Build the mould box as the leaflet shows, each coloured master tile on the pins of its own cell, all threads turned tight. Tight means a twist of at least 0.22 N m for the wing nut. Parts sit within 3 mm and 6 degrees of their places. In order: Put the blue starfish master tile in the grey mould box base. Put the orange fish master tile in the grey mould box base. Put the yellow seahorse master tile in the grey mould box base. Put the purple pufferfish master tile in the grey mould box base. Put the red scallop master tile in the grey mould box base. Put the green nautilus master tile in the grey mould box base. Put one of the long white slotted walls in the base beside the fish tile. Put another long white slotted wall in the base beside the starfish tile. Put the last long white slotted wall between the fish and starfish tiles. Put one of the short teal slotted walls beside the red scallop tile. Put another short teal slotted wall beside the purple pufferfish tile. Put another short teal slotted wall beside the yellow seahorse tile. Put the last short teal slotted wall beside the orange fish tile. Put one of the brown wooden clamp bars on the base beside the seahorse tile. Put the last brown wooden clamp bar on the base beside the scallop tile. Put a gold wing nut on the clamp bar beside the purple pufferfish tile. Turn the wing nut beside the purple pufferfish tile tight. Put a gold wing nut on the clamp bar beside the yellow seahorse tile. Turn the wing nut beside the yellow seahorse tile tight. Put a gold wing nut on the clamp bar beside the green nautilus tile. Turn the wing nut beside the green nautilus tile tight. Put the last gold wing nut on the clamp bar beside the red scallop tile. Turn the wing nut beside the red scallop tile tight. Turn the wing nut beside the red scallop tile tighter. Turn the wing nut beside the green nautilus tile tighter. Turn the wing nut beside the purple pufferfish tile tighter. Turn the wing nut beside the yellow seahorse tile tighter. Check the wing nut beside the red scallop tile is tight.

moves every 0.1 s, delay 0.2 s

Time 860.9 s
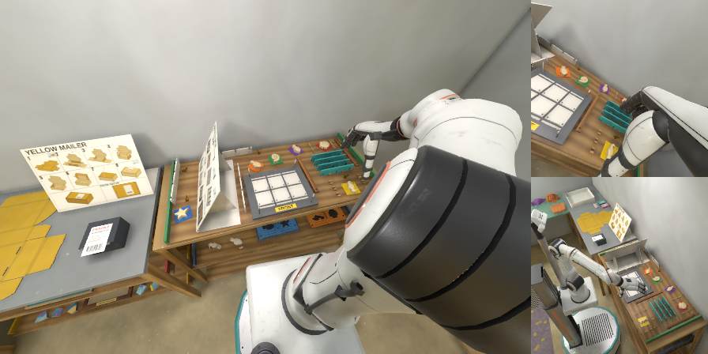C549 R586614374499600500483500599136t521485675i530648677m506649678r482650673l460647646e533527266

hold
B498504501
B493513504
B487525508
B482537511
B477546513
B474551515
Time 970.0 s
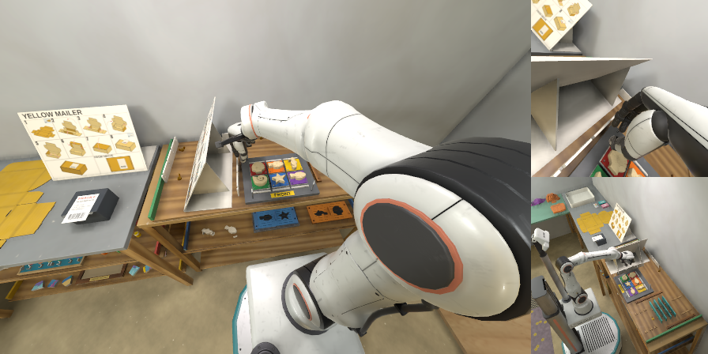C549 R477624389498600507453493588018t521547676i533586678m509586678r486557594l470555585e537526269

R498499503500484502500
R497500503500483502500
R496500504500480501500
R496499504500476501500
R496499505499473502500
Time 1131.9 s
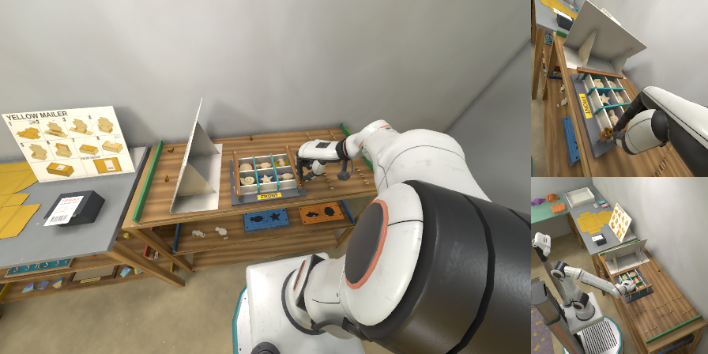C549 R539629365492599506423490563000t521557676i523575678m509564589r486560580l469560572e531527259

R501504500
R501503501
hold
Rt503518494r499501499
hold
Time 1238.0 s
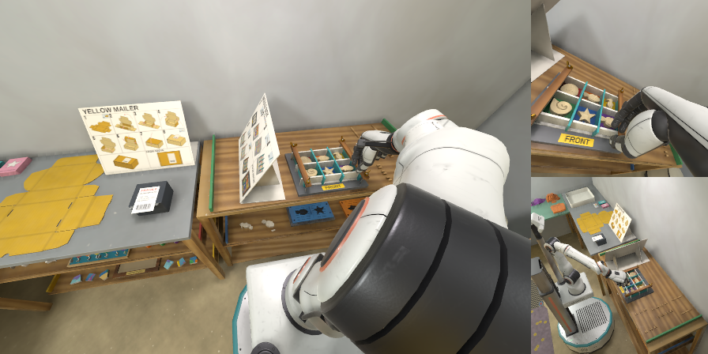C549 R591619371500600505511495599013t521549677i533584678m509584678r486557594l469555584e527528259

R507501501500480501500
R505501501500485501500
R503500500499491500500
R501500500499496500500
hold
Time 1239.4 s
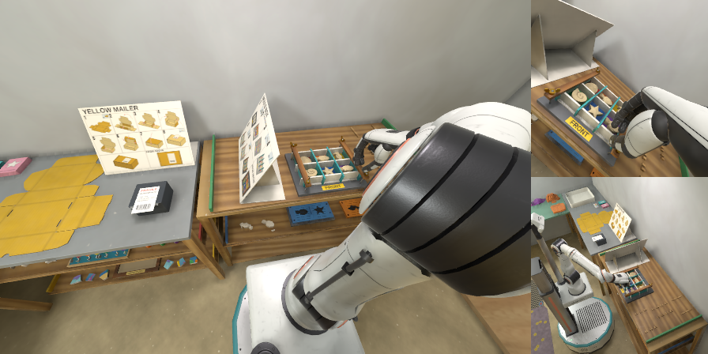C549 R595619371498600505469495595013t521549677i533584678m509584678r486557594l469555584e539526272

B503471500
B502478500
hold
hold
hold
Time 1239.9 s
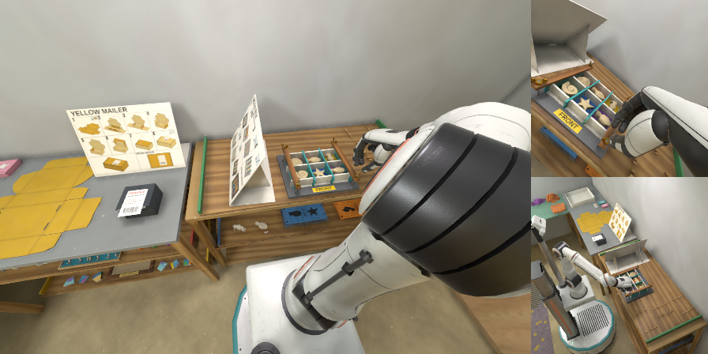C550 R594619371497600505469495595013t521549677i533584678m509584678r486557594l469555584e537527271

hold
hold
hold
hold
R500505500
R500510499
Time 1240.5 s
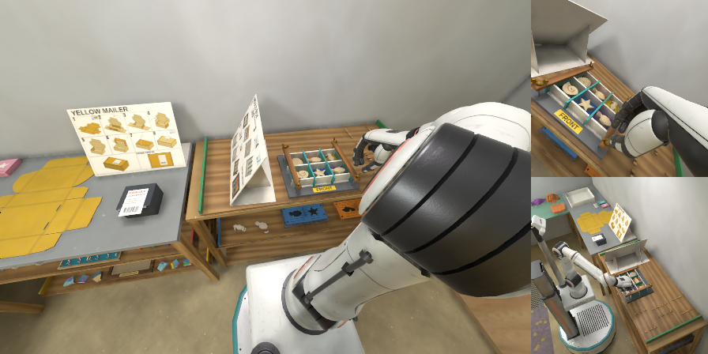C549 R595619371498600505469495595013t521549677i533584678m509584678r486557594l469555584e539527272

R500511499
R500509499
R500505500
hold
hold
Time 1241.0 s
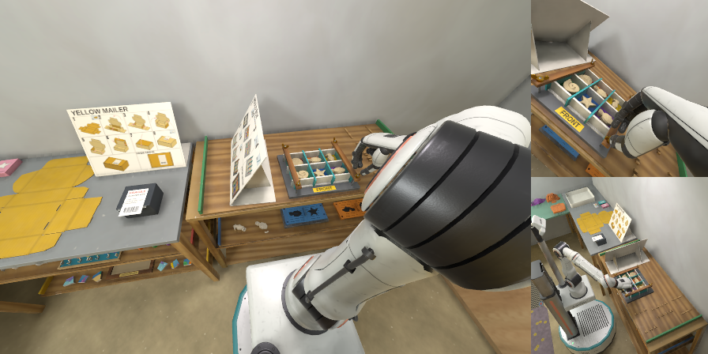C549 R595623371498600505469495595013t521549677i533584678m509584678r486557594l469555584e540527273

hold
R499507500499502500500
R499515500499504500500
R499517500500503500500
R499515499501503500500
R500508500500512499500
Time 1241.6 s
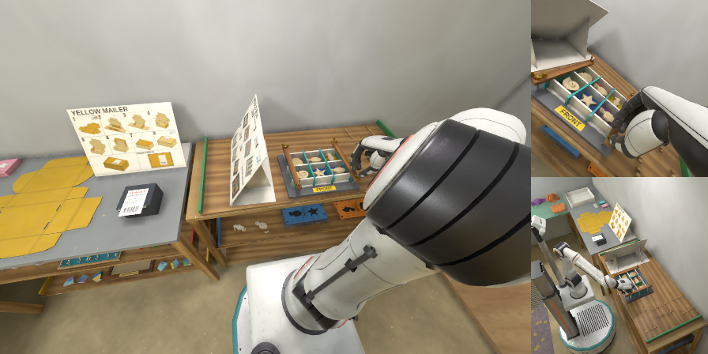C549 R595626371497600504471495596013t521549677i533584678m509584678r486557594l469555584e540527273

R499503500500522499500
R498499501501526499500
R499499501500526499500
R499498501500524499500
R499499501501521499500t501502499m499499499
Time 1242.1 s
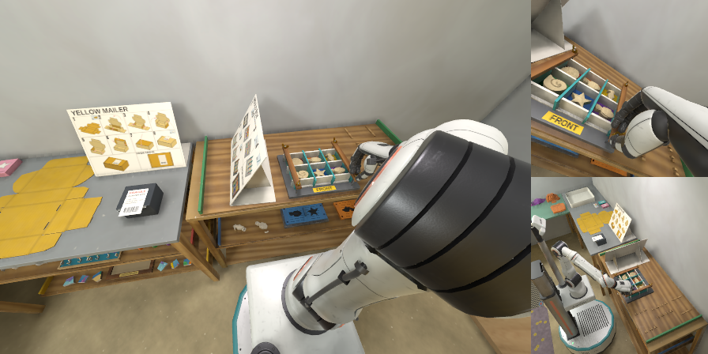C549 R595632372499600504501496600014t521548677i533584678m509584678r486557594l469555584e535526268

R500499501501518499500t502502499
R500499501500517499500t502503499m499498499
R500498501500516499500t503503499
R500498501500514499500m500497499
R500499501500514499500
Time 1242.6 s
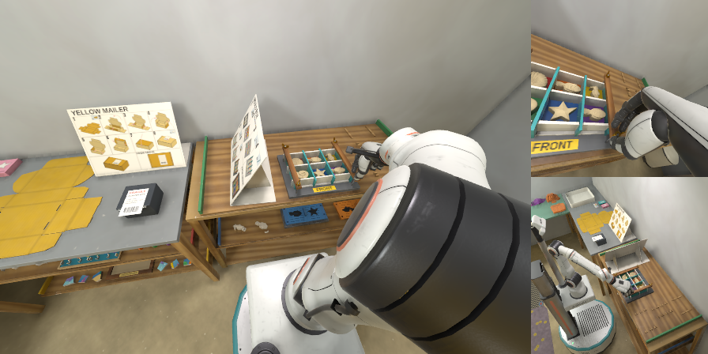C549 R595632372500600504539496592015t520548677i533584678m509585678r486557594l469555584e530527261

R500499501500514499500t503504500m500496499
R500498500500514499500t503502500m500497499
R500499500500515500500t502505499i500498500r500500499l501500499
R500499501499517500500t502507498i500497499m499496498r500500496l501501496
R501499501499520500500t502505498i500498499m499496498
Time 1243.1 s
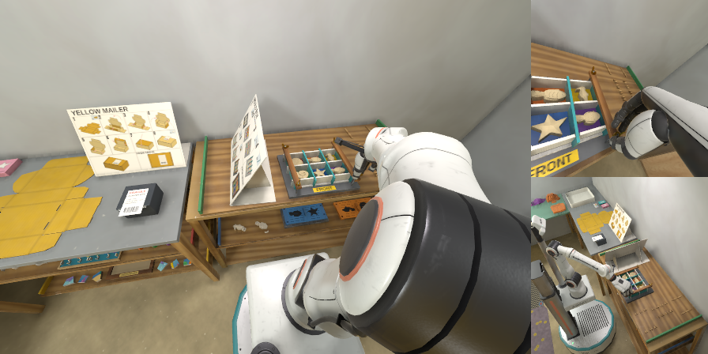C549 R595632372503600504562496578015t520548677i533584678m509585679r486557594l469555584e530527259

R502499501499521499500t503503499i500501500m500497498r500500496l501501496
R502499500499523499500i500501500r500501497l500501497
R502499500500528499500t503506499i500499500m500495498r500501497
R502499501500531499500t503508499m499494498r500501496l500501497
R502499500499530500500t504510497i500498499m499493497r500501496l501501497
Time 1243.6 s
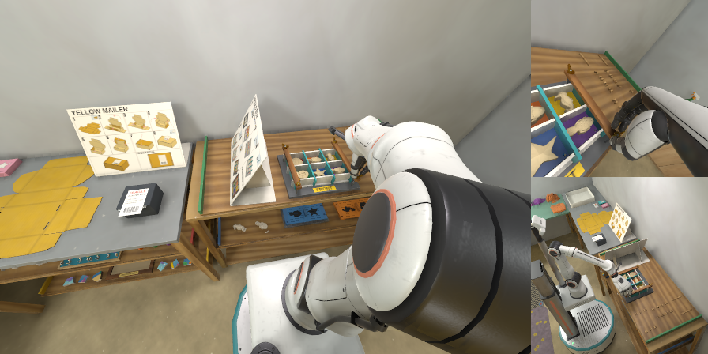C550 R596632373504600502586496550015t519547676i533582677m510586679r486558588l470557579e534527262

R501499500499524500500t504509498i500499500m499494498r500501496l501501497
R501499499499513500500t504507498i500501500m499495498r500501497l500501497
Rr500502498l500500499
Rt505506499
Rt506507499r499500501l501499501
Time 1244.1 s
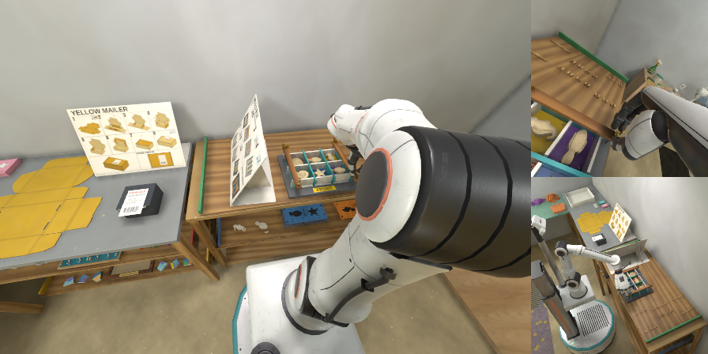C550 R597631373506600501600494507015t518547677i533580677m510586679r486559582l470559574e538527273

R500499499499506500500t506508498
R501499499499519500500
R502499499500530501500t506507498
R502499498500534501500
R502499498499530500500t506509498i500499500m499494497r500501499l500501500
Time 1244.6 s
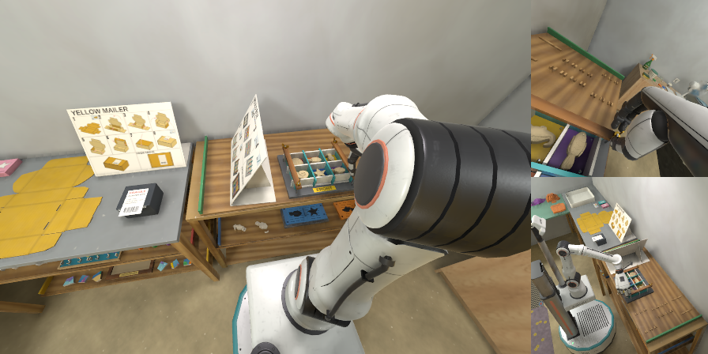C550 R597631373506600499600494495016t518547677i533581677m510587679r485559583l469558575e539527278

R500500498499517500500t507511498m498493497r500501498l500501499
Rt509511498l500501498
Rr500501498
Rt509509498
R500499497499507501500t508508498
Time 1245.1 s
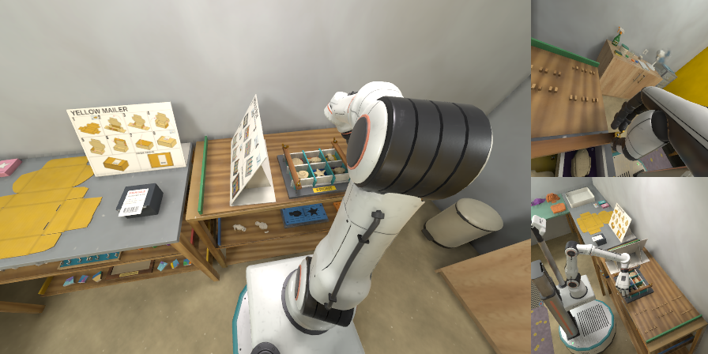C550 R598631373505600498590494456016t517546677i533580677m510588679r486560581l469559574e541529291

R501499497499523501500i500501500m499493497
R501499497500531500500r500500501l501500501
R500500497499520500500
R499500497499507501500t510512498i500499500m498491496
Rt512513497i500498500m498490496r500500499l500500499
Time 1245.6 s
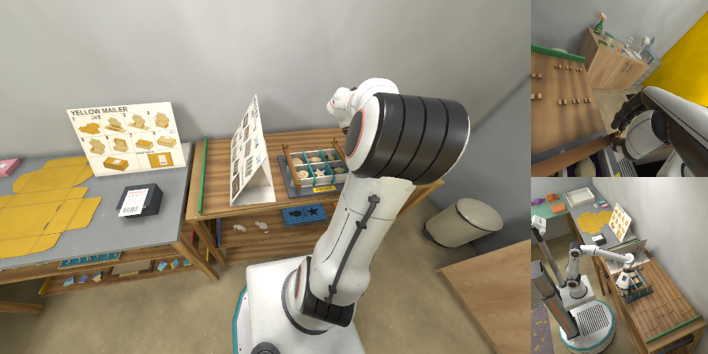C550 R598631373505600497576494435018t516545677i533581677m510588680r486561580l469559573e544532299

hold
R499499497500505501500t511512498r500501498
R499499496500514500500t510511498i500501500m498491496
R500499496500521500500t510510498
R499500496499524501500t510510498m498492497l501500500
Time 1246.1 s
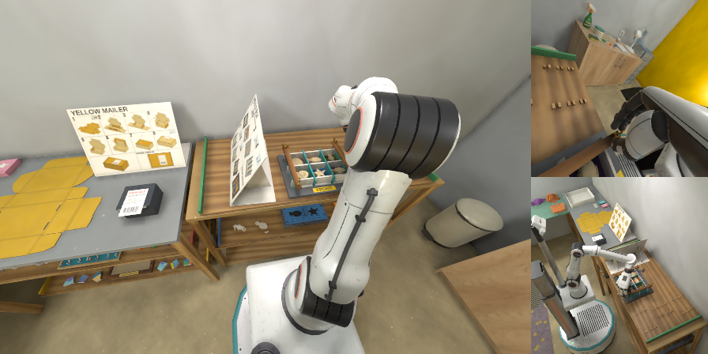C550 R598631373504600496571494430017t515545677i533579677m510589679r486561580l468559573e545533301

R499500496499521501500t510509498i500501500r500499501l501500501
R498500497500512501500t510510498
Rt511512498m498490496
R500500499t511514497i500498500m499487495
Rt509517496i499497499m500486495
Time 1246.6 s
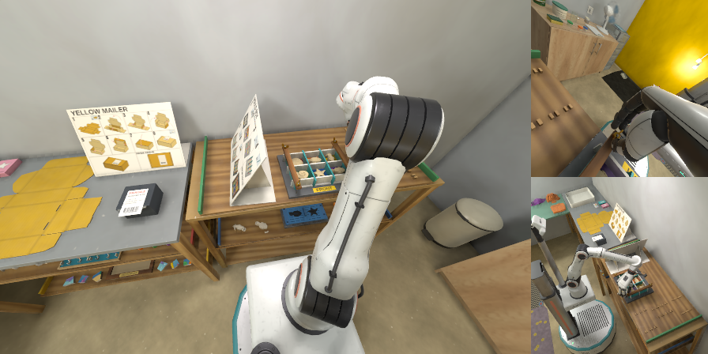C550 R598631372503600494545494411021t516544677i533581677m509592680r486561580l469559573e548536309

R502500500500495500500r499501499l500500499
R502500501500482500500
R502499501500471500500t508515496
R502499502501467500500
R501499503501471500500t504512497r500500499
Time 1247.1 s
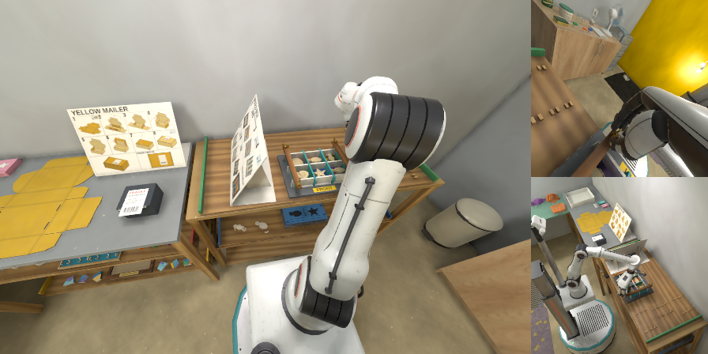C550 R597631372503600494554494416017t520546677i532578676m509591680r485561580l468559573e547535307

R500499503501479500500
R500499502501492499500t503509497i501501500
R501498501501510499500t503506498m499494497
R502498501501523500500t503505499i500502501m499495498
R502499500500527500500
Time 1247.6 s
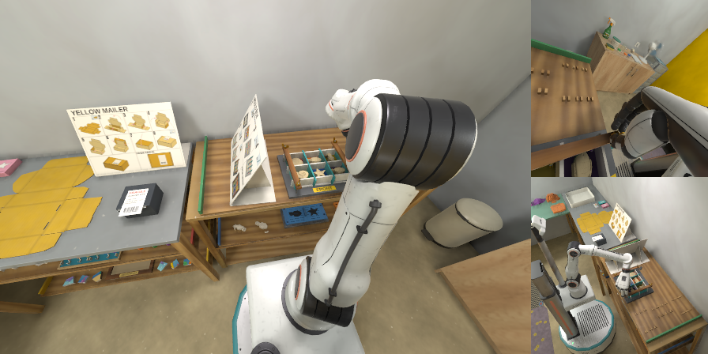C549 R597631373504600496584494446009t522551676i533578676m509584678r486561579l468559572e543530295

R501499499500527500500t507507499
R501500499500525500500t508507499
R500500498500519501500t509506499i501501501m499492497r500500501l501500501
R499500499500511501500t510506499m499492497r500499502l501499502
Rt510505499i501502500m498492497r500499504l501499503
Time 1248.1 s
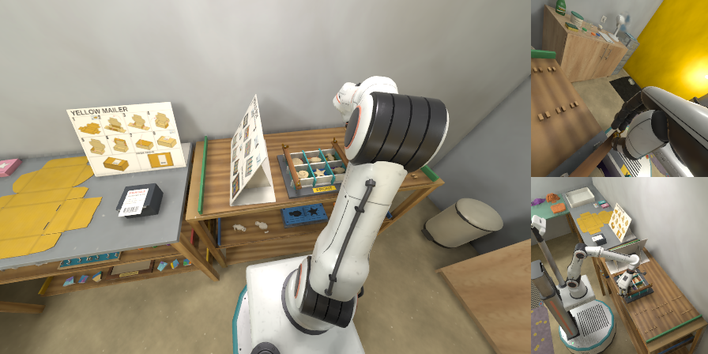C550 R598631372504600495553494415017t514546677i533580677m510589680r486561579l468559572e547535307

Rm498492497r500498504l501499504
Rt511504500r500498505l501499504
R498500499500495501500t512508499i500499500m498491497l501499503
R497500500500479501500t514512498i499497500m498489496r500501499l501500500
R496500500500468500500i499497499m498488495r500501496l501501497
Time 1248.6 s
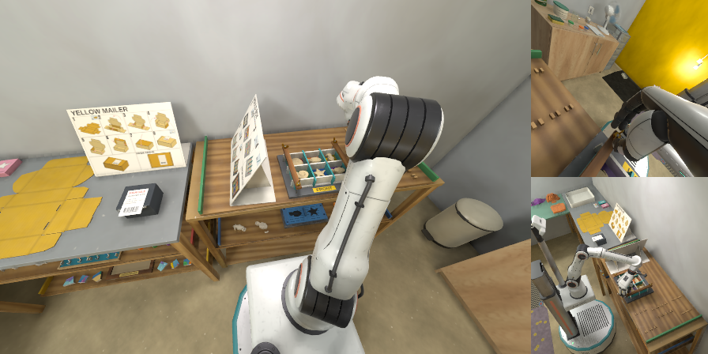C550 R599631372503600495546494411020t512545676i534582677m510591680r486559585l469557577e548537309

R496498500500467500500m499490496
R498495500501474500500t508507498r500501496l500501497
R499488499501482500500i500501501l500501497
R500483498501489499500t503504499r499501497l500501498
R500482499500493499500t501504499r499501498
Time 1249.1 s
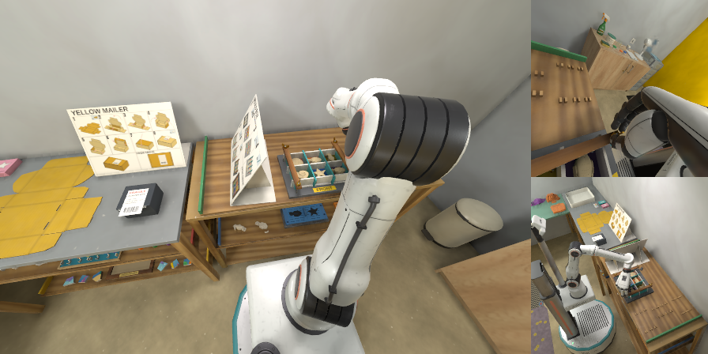C550 R598631373504600496583495445010t522551676i533579676m509585678r486559582l470558575e543531296

R500486499500495500500t496495502i501503501m500504502r500498510l501497508
Rm500504502
R500498499t498496501
Rr500500503l500500502
Rr500500503l500500503
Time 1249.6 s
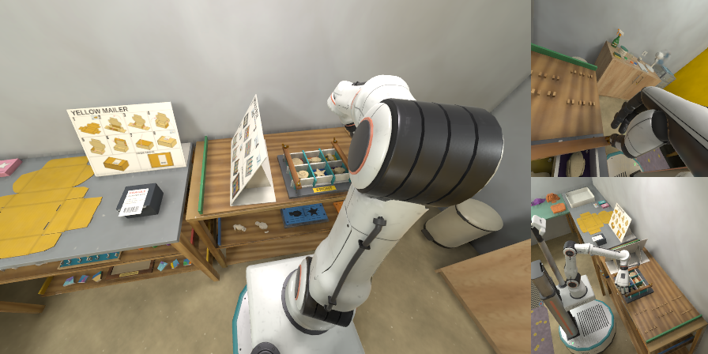C549 R598623373505600497590495457011t522550677i534583678m509583677r486558588l470556580e541529288

Rr500500503
Rr500499502l501500502
Rr500499501l501500501
hold
Rl500500501
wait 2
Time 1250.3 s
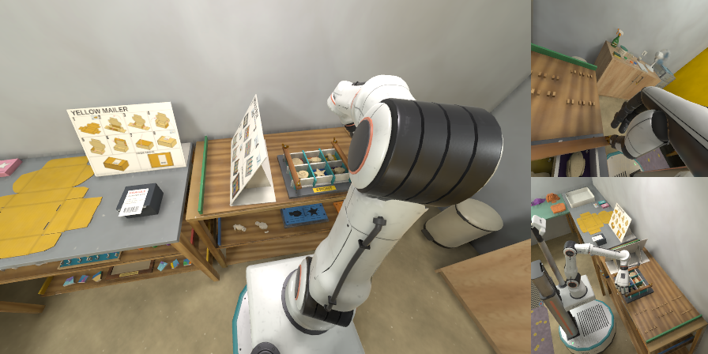C550 R598623373505600497590494457012t522549676i534583678m509583678r486557594l470556585e541529289

R501492499
R500483500500498500500
R499475503500493500500
R499473506500487500500
R498478510501479500500
R497488514501472500500
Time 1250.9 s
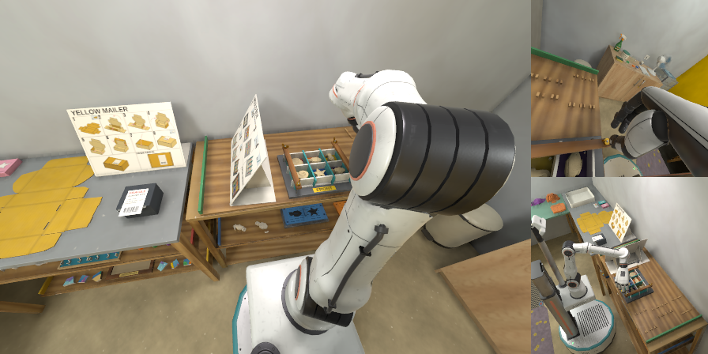C550 R598616374505600497593495464012t522549676i534583678m509583678r486557594l470556585e540528286

R496495516500469500500
R496498516501468500500
R496500516502467500500
R497499516502467500500
R497499516502468500500
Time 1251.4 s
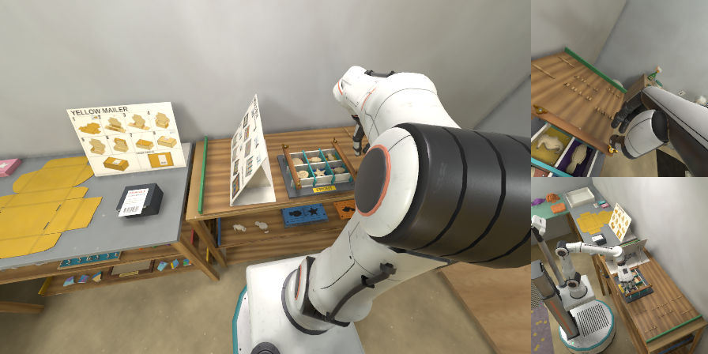C550 R596611382505600499598495518012t522549676i534583678m509583678r486557594l470556585e538527275

R497499516502468500500
R497500515502470500500
R497500514502473500500
R498499512502475501500
R498499512502477501500
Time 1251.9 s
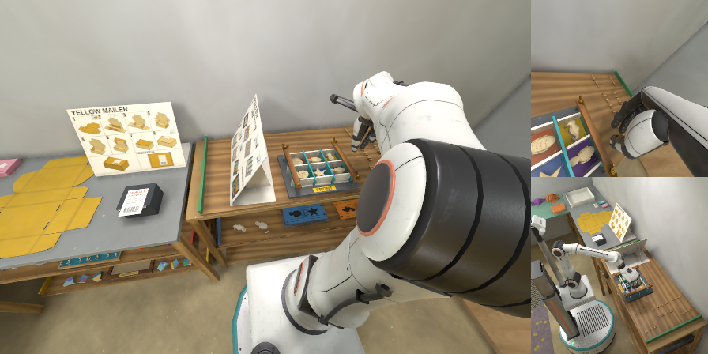C549 R594611391504600502574496567012t522549676i534583678m509583678r486557594l470556585e536526269

R499499511502478501500
R499500511501479501500
R499499511502479501500
R498501511502479501500
R498500512501478501500
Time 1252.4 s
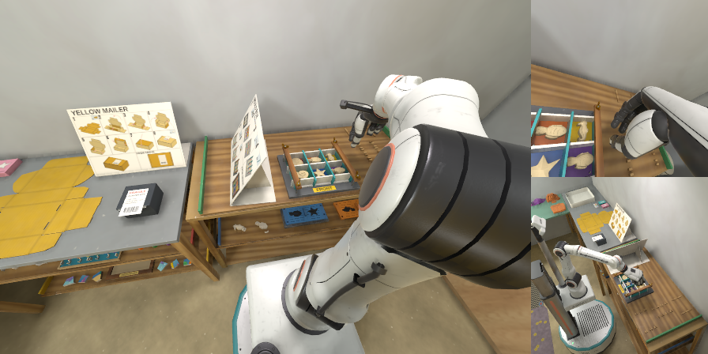C550 R592611398502600503534496594012t522549676i534583678m509583678r486557594l470556585e538527273

R498500514501475501500
R498500515501473501500
R497500516501470501500
R497500517500468502500
R497500517500468502500
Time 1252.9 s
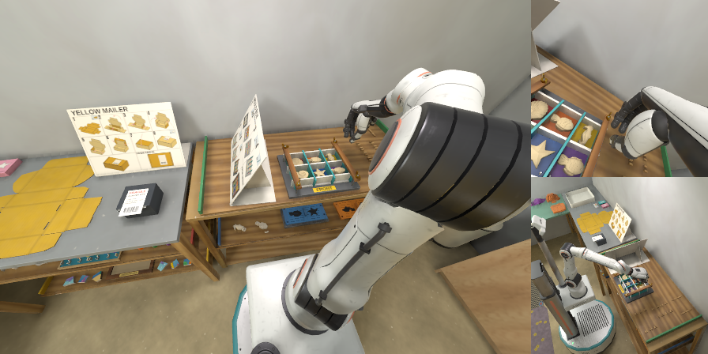C550 R591611406500600505487495599012t522549676i534583678m509583678r486557594l470556585e545528283

R497501517500467502500
R497501517500468501500
R497501517500469501500
R496501517499469502500
R496501516499470502500
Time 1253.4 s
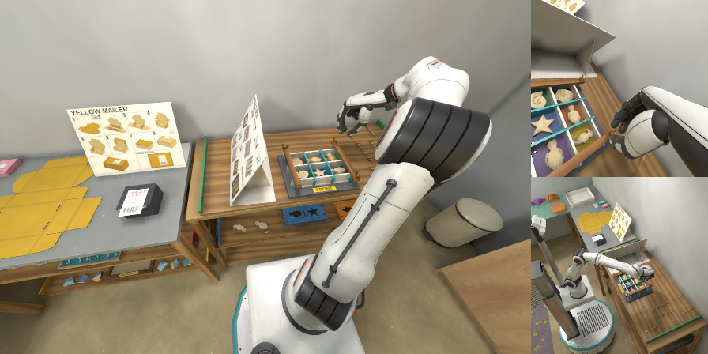C550 R590611414497600504436495576012t522549676i534583678m509583678r486557594l470556585e560537304

R497503514499475501500
R497505511499479501500
R497508510499480501500
R497517508499483501500
R497526506499487501500
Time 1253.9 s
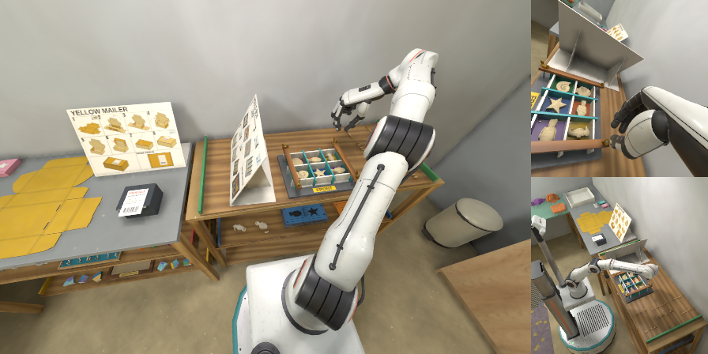C550 R588612423495600503405494530012t522549676i534583678m509583678r486557594l470556585e571556326

R497525503499492500500
R498519501
R499509499
hold
hold
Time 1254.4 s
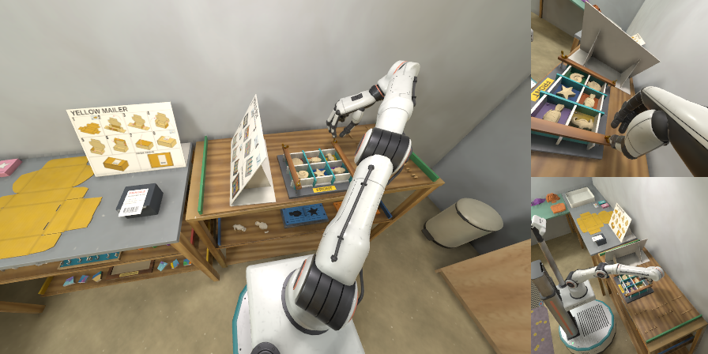C550 R587623426494600501401494514012t522549676i534583678m509583678r486557594l470556585e574571336

hold
hold
hold
R499499498
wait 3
R499507499499502500500
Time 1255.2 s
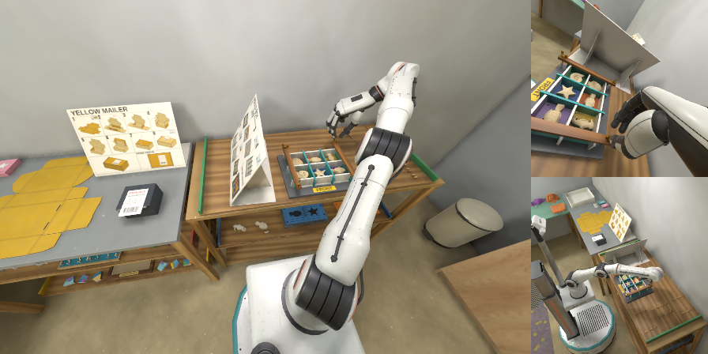C550 R587623426494600501401494514012t522549676i534583678m509583678r486557594l470556585e574570336

R498514499499504500500
R499517499500503500500
R499514498501503500500
R499508498500512500500
R499501498500523500500
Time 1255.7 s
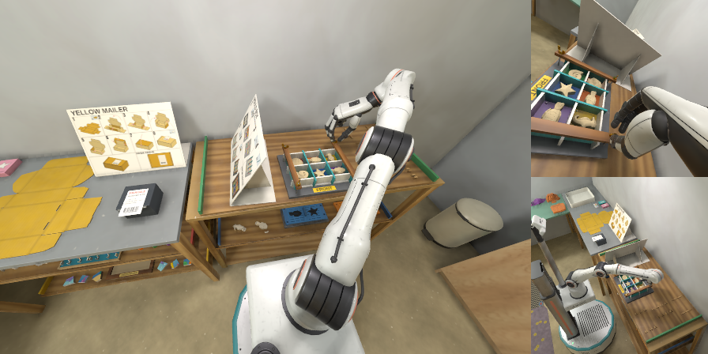C550 R587629426494600500402494519012t522549676i534583678m509583678r486557594l470556585e574568335

R499497498501530499500
R497497498502533499500
R497498499502536499500
R497498500502538499500
R498498500502539499500t504504500m500497499
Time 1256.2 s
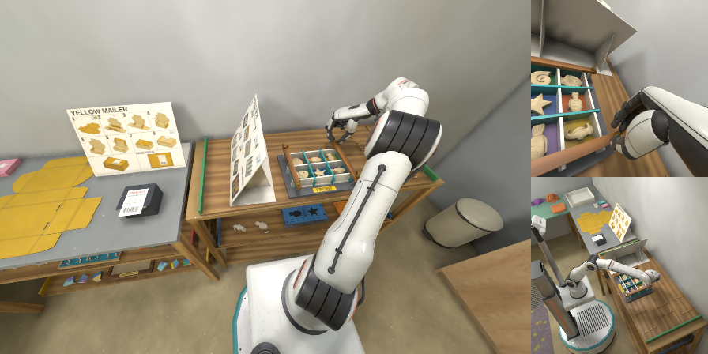C550 R586631426495600501422496563016t518547677i534583678m509586679r486557594l470556585e568552323

R498498500502537499500t505505500m500496499
R498498501502534498500
R499499501501530498500t507506499m499494498
R499499501501527498500
R500499500501524498500t508507498m498493497
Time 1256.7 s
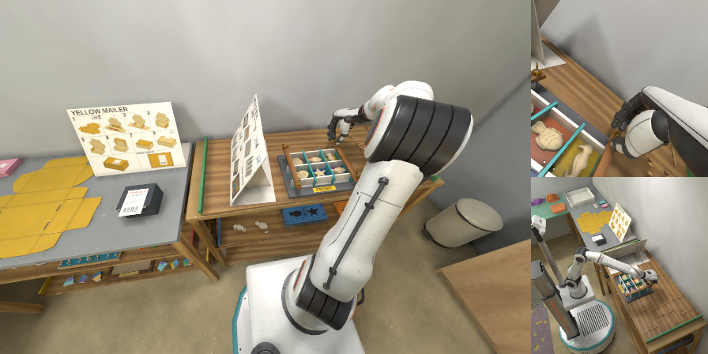C550 R585631427497600503479496598018t517546678i534583678m510587679r486557594l470556585e556537306

R500499500501521499500t509508498m498492497
R500499500501514499500t509508498
Rt509508498m498491496
Rt510509498m498490496
hold
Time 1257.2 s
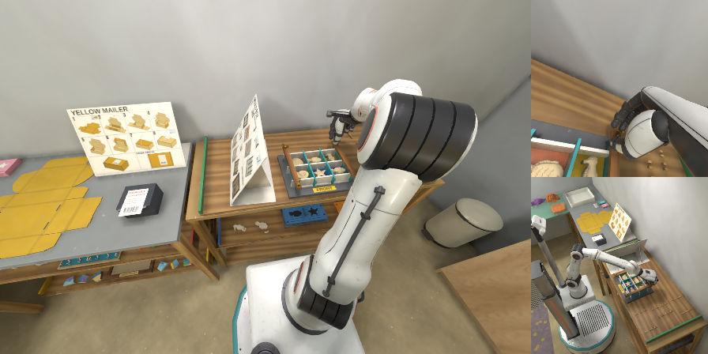C550 R585631427499600505514495599017t518547677i534583678m509587679r486557594l470556585e550533301

Rt510509498m499489496
R501498499500506500500t511510498
R501498500499513500500m499488495
R500499500500516499500t511511498
R500499500500516499500t511511497m499488494
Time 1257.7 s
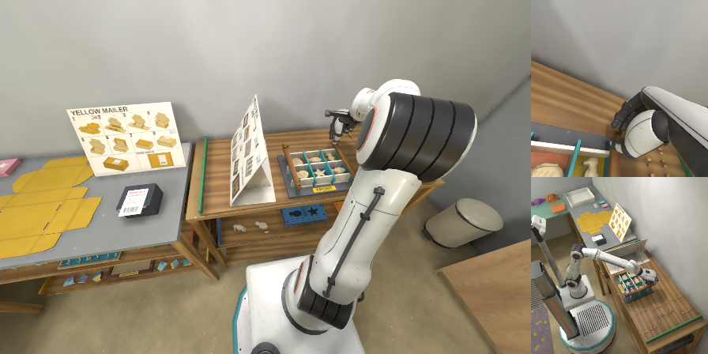C550 R585631427500600504520496598016t520547677i534583678m509586679r486557594l470556585e549533300

R500498499500517500500t511512497m499488494
R500499500500517500500m499487494
R501499500500517499500t511512497m499486494
R501498500500517499500t512513497
R501498499500512499500t512513496m499485493
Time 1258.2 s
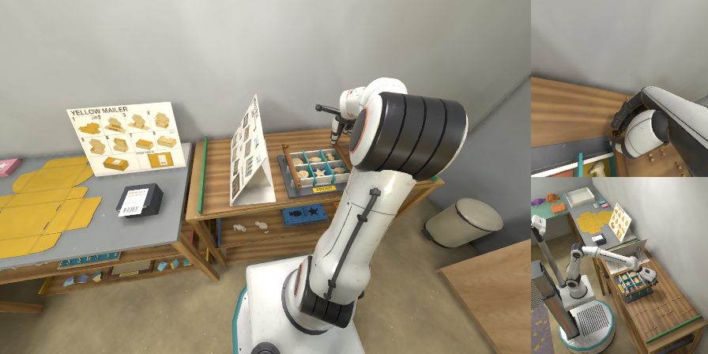C550 R585631428501600504547496588016t520547677i534583678m509586679r486557594l470556585e546533300

Rt512514496
Rm498484493
Rt513515496
R500498499500503500500m498483492
R501499499500512500500t513516496
